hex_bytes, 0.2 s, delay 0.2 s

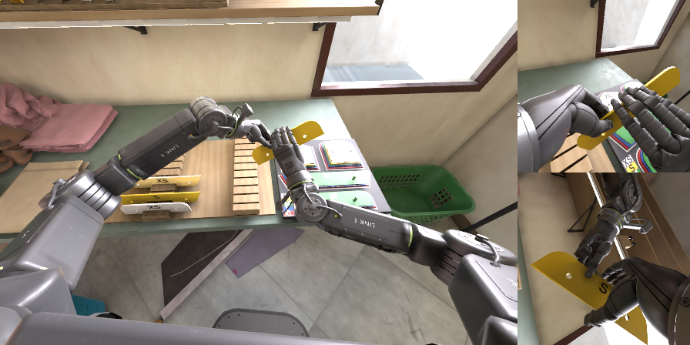R 69 393 417, 10 28 96, -56 -78 28, 66, tips 12 0 105, 18 79 106, 3 79 105, -11 79 103, -23 79 90. L 31 402 427, 67 70 -25, -18 -17 -97, 0, tips 13 -33 104, 19 -45 105, 6 -44 105, -9 -35 47, -18 -36 43. Base. Head 4 51. Camera 582, 0 78 63, 100 0 0

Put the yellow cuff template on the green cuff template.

8008008008008008007088008348008007C480080080E8018007CC8007F87DC804800800800800800800FFF800800800800800800800800800800800800800800800800800800800800
